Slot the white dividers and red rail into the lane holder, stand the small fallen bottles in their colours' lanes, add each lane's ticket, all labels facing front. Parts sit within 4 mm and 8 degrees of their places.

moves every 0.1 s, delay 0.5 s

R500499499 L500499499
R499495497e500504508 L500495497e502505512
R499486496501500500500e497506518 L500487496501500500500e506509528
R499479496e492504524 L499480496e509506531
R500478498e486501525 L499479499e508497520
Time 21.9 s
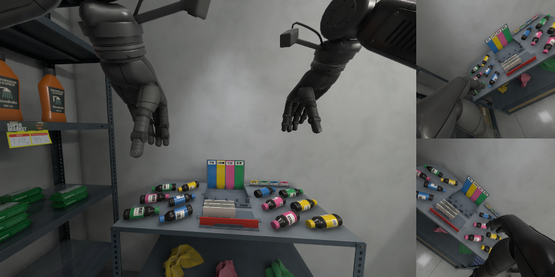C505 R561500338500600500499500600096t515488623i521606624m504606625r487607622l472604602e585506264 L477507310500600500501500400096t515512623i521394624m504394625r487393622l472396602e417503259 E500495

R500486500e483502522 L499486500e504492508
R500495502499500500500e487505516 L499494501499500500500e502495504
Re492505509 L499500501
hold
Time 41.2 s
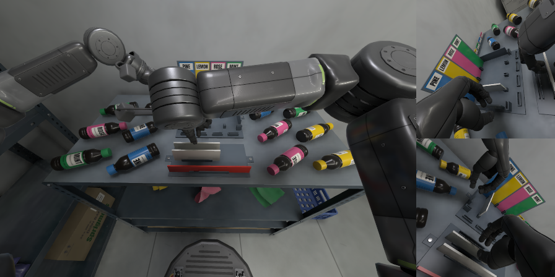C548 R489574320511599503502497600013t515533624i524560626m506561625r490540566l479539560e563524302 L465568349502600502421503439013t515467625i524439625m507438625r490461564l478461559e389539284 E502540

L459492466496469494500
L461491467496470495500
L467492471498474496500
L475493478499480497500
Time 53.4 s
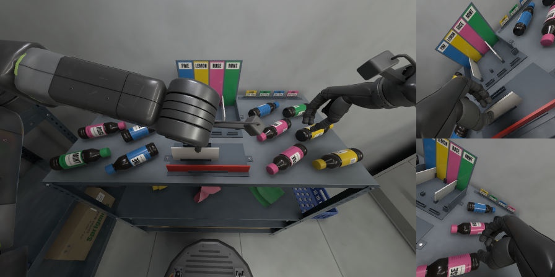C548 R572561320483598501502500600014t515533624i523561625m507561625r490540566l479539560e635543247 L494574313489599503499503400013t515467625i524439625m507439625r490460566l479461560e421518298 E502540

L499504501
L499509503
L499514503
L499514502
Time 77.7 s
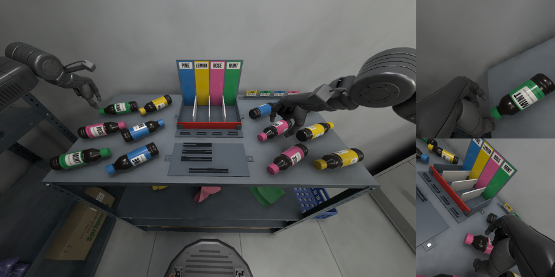C548 R556573330494600500461498592032t515516624i516583625m506544574r490540566l479539560e631542259 L387578373499600503528504404024t515480624i515426625m506457574r490459566l479461560e377543271 E502540

R501500499t500501500i500499500m500499500r500500501l499500500
Rt500504500i500498500m500500499r499500500l500500499
Rt500501500i500502500m500500501r500500501l500500501
R501502499t500501500i500499500l501500500
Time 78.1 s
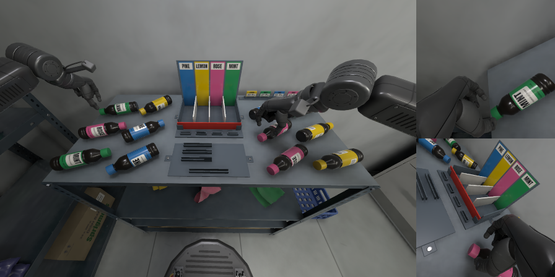C548 R550578334498600503446497584027t515517624i515575625m506544574r490540566l479539560e627542267 L387579373499600504528504404024t515480624i515426625m506457574r490459566l479461560e377544271 E502540

R500509498t500505499i500494499m500500499r500500499l500500499
R500516498t500502500i500499500m500500499r500500499l501500500
R500520498t499500500i500501500m500501500r499500500
R501519499m500500501r500500501l500500501
R501515499t500498500
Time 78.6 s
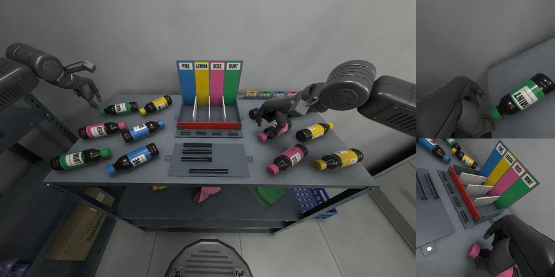C548 R550578334498600503446497584024t515520624i515574625m506543574r490540566l479539559e627542266 L387579373499600503528504404024t515480624i515426625m506457574r490459566l479461560e377544271 E502540

R501510499
hold
hold
R500499499
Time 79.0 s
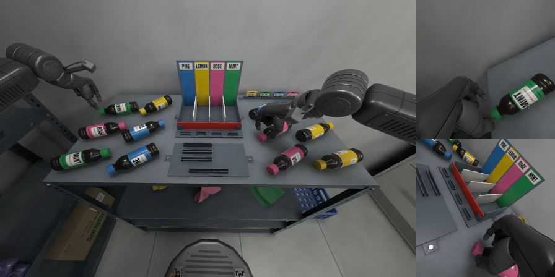C548 R550585334498600503446497584022t515522624i516572625m506544574r490540566l479539559e628545266 L387579373499600503528504404024t515480624i515426625m506457574r490459566l479461560e377544271 E502540

hold
Rt500502500i500499500 L501499499i500501500
R500500499t500505500i500496500 L501505499
L501512498
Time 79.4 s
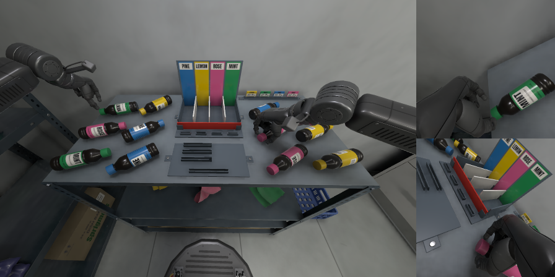C548 R550588334498600503446497584023t515520624i516573625m506544574r490540566l478539560e628546266 L387579373499600503528504404024t515480624i515426625m506457574r490459566l479461560e377544271 E502540

Rt500504500 L500519498
Rt500503500i500496500 L500520498500499500500
R501499499t500503500 L500517499
Rt499503500i499496500 L501511499
Rt500499500i500501500 L501506499
Rt500505499i500494499m500500499r500500499l500500499
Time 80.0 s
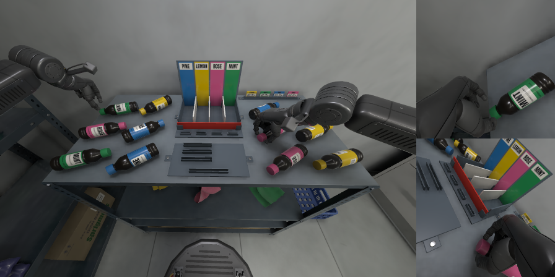C548 R550588334498600503446497584017t515524624i516570625m506543574r490540566l478539560e628546266 L387582373499600503528504404024t515480624i515426625m506457574r490459566l479461560e377545271 E502540

Rt501512497i502488497m500500497r500500497l501500497
Rt501516495i502484495
Rt501516496m500500497r500500497
Rt501516495i502484495m500500497r500500497l501501497
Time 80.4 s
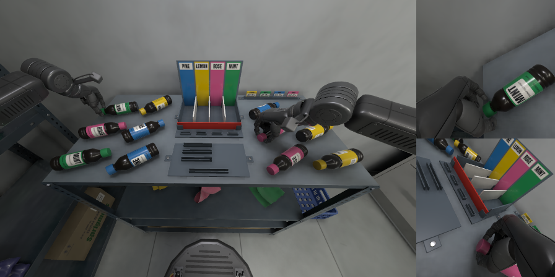C548 R550588334498600503446497584014t515526624i515567625m506543574r490540566l478539560e628546266 L387588372499600503529504404024t515480624i515426625m506457574r490459566l479461560e377547270 E502540

Rt501516496m500500497
Ri502485496m500500497r500500497
Rm500500497r500500497l500500498 Lt499497500i500503500
R501492500 L500499499t499495500i500505500
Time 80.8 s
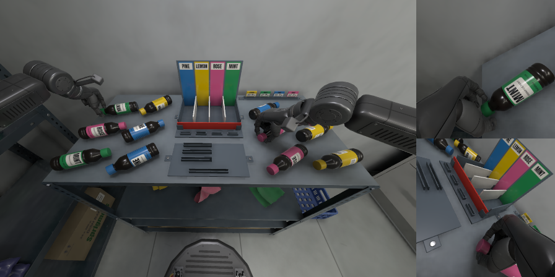C548 R550589334498600503446497584012t515528624i516565625m506543571r490540563l479539557e628546266 L387588372499600503529504404024t515480624i515426625m506457574r490459566l479461560e377547270 E502540

R501484501m500500497r500501497l500500498 Lt500495500
R501473504499503499500 Lt500495500i500505500
R501466508499506499500 Lt500496500i500505500
R501460514499512499500m500501498r499501499l500501499e487478515 Lt500496500i500505500
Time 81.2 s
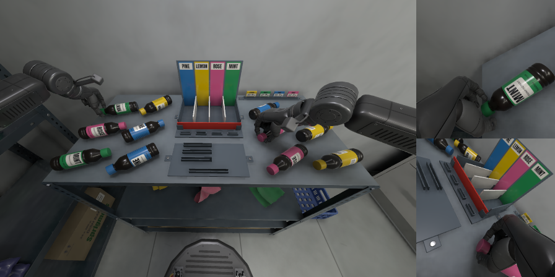C548 R550589334498600503446497584012t515528624i515566625m507544567r490540560l479540554e628546266 L387588372499600503529504404023t515480624i515427625m506457574r490459566l479461560e377547270 E502540

R501458519499517499500 Lt500498500i500503500
R505458522499521499500 Lt501494498i501506498m500500499r500500499l500500499
R510462522499522499500m500501499r500501499l500501499 Lt501487496i502512496m500500497r500500497l501500497
R518469519500521500500 Lt501482495i502517495
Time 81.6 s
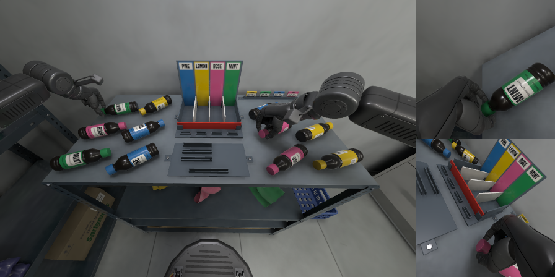C548 R550581336499600502449498586012t515528624i515566625m507544565r490541557l479540552e627543268 L387588372499600503529504404015t515474625i515432625m506457574r490459566l479461560e377547270 E502540

R524476515500517500500 Lt501483495i502516495m500500497r500500497
R529485510500510500500 Lm500500497r500500497l501500497
R531491506 Lm500500497
R530495503501501499500 Lm500500497r500500497
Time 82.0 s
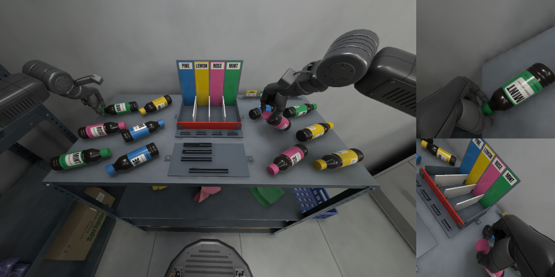C548 R551568342500600500468500595012t515528624i515566625m507545563r490542557l478541552e623537272 L387588372499600503529504404013t515473624i515434625m506457574r490459566l478461559e377547270 E502540

R529498502 Lm500500497r499500497l500500498
R527500502
R525501502 Lm500500497r500499497l500499498
R520502502e506502493
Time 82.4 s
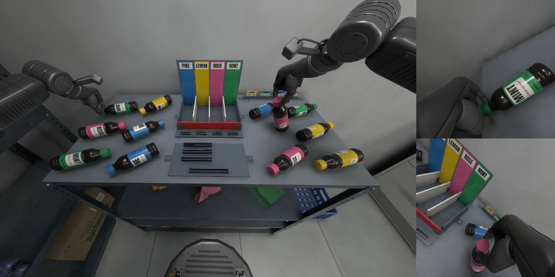C548 R560560348500600500487500599013t515528624i515566625m507545562r490542556l478542551e621533273 L387588372499600503529504404011t515472624i515435625m506457570r491460562l479461556e377547270 E502540

R516503501e504501494
R509502500e503501496 Lm500499498r499499499l500499499
Re501501499
L501499499
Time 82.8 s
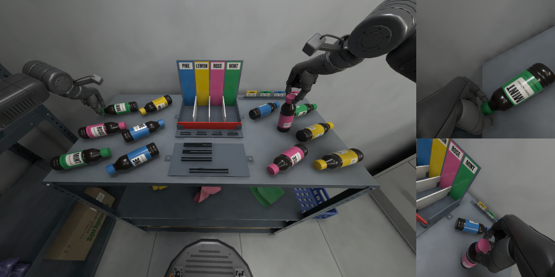C548 R571558350500600501487499599013t515528624i515566625m507545562r490542556l478542551e625535269 L387588372499600503529504404011t515472624i515434625m506457566r490460559l479461553e377547270 E502540

Lm500499499r500499499l500499499
hold
R500502499t500508498i501492498 L501495499
Rt501500500i500499500 L501489499500500499500
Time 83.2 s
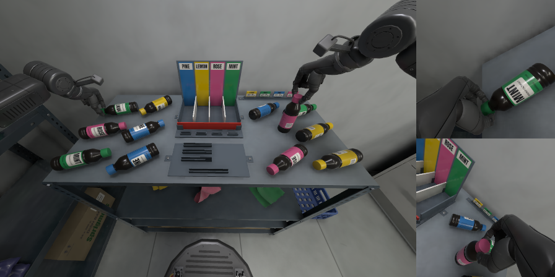C548 R575559350500600501487499599013t515528624i515566625m507545562r490542556l478542551e626535267 L387589372499600503529504404012t515472624i515435625m506456563r490458557l479459552e377547270 E502540

Rt500499500i500501500 L503478500499500499500
Rt500499500i500502500 L506468501
Rt500498500i500502500 L510460503498500500500
Rt500498500i500503500 L514456503498500500500
R502498498500497501500t500494500i500505500m500499504r500500503l500499503 L518454504
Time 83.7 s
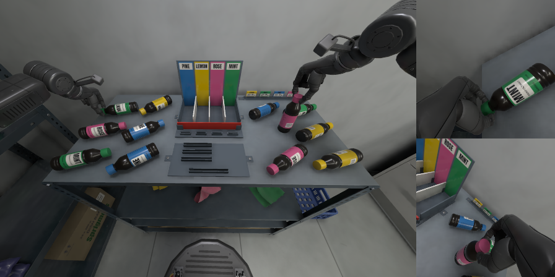C548 R575559350500600501487499599013t515528624i515566625m507545562r490542556l478542551e626535267 L387588372499600503529503404012t515472624i515435625m506455562r490458556l478458551e377547270 E502540

R504497497500492503500t500496500m500498507r500499504 L522456505e515480516
R506496497499483505500t500497500m500499508r500497505l501498506 L524460506499500499500e517480516
R506498498497473508500m500499507r500499506l500499503 L526467506e517483515
R504498499496465509500m500500505l500500503 L524475506e516486514
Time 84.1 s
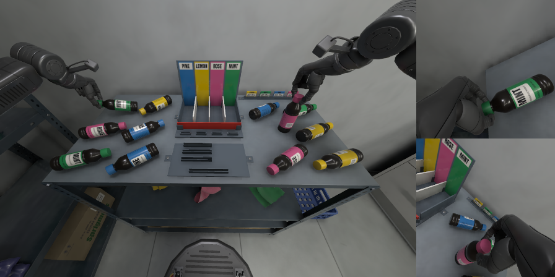C548 R575560350501600500487500599017t515525624i515569625m507545562r490542556l478542551e626535267 L390575373500600501529501404012t515472624i515434625m506455562r490458556l478458551e379543274 E502540

R503499500495461510500r500501503l500500502 L519483505
R501498501494460509500r500500502 L511489503
R500499501493460508500
R499499501493464507500l501500501 L501497499501500500500
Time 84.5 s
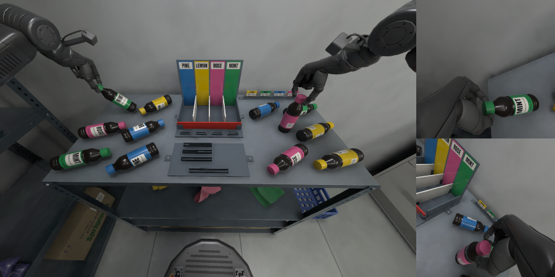C548 R576559349495600498469500595023t515521624i515573625m507544571r490540562l478540556e627537265 L399560376500600500529500404012t515472624i515434625m506455562r490458556l478458551e385535279 E502540

R499499500494470505500r500500501
R499499500496480503500
R500499499498489501500m500500501l500499501
hold
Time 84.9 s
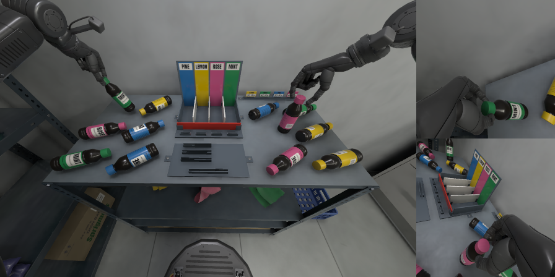C548 R577559350487598487431501573023t515521624i515573625m507543574r490541565l478540558e624540270 L404556377500600499529499404012t515472624i515434625m506455562r490458556l478458551e388533282 E502540

hold
hold
R501500499500501500500t500502500i500497500
Rt500505500i500495500
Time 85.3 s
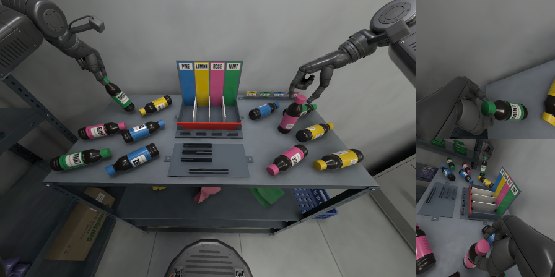C548 R577559350488596476410499543023t515521624i515573625m507543574r490540566l479540559e614540282 L404556377500600500529500404012t515472624i515434625m506455562r490458556l478458551e388533282 E502540

hold
Rt500504500i500495500
Rt500503500i500495500
Rt500503500i500495500
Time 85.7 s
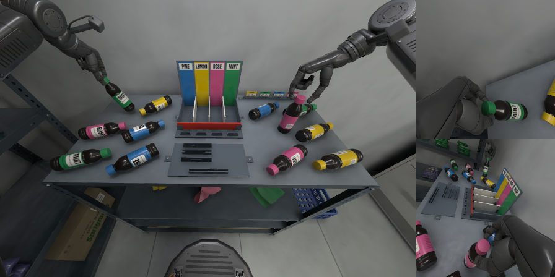C548 R577559350488596476410500543023t515521624i515573625m507543574r490540566l478539559e614540282 L404556377500600500529500404012t515472624i515434625m506455562r490458556l478458551e388533282 E502540

Rt500501500i500500499
Rt501505499i501494498m500500499r500500499
Rt501512497i502488496m500500497r500500497l501500498
Rt501517495i502482495
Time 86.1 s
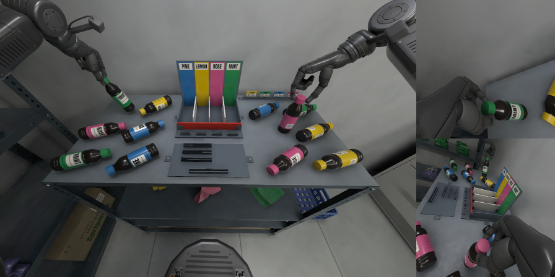C548 R577559350488596476410500543015t515525624i515568625m507543574r490540566l478539559e614540282 L404556377500600500529500404012t515472624i515434625m506455562r490458556l478458551e388533282 E502540

Rm500500497r500500497l501501497
Ri502484496m500500497r500500497
Rm500500497l501500497
R500494499t502515496m500500497r500500497l500500498
